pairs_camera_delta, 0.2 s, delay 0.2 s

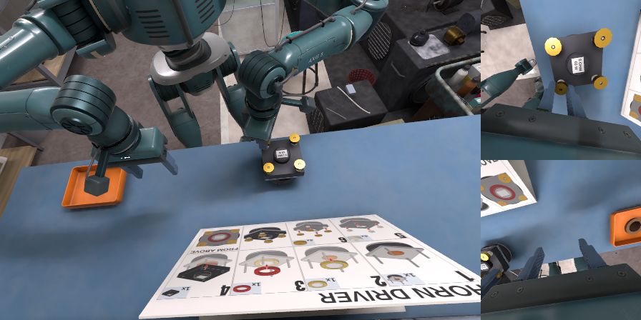R -179 22 492, 12 45 88, -99 11 8, 68. L 61 -50 573, 12 44 89, -32 86 -39, 22. Base. Camera 587, -13 -44 -89

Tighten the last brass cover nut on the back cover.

R: position x=+0 y=+0 z=+0 | L: rotation rx=+6.7 ry=+23.1 rz=+46.2 grip=-8 | base forward=+0 left=+0 turn_left=+0.0
